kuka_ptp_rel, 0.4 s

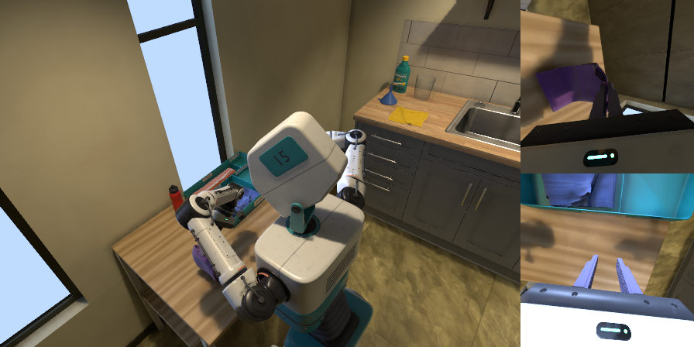R joints 118 67 -116 101 -77 86 31, 443 -364 142, 0 6 -100, 0 -100 -6, 44. L joints 117 -7 -126 84 113 -107 -105, 421 143 170, -3 76 -65, -2 65 76, 5. Torso joints 330. Base. Camera -289 524 1132, 55 -56 -62, -75 -66 -7

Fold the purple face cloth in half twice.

L: PTP_REL {A1 -2.44, A2 3.37, A3 -2.27, A4 4.12, A5 -3.11, A6 4.22, A7 2.06}
L: GRIP(0.0)
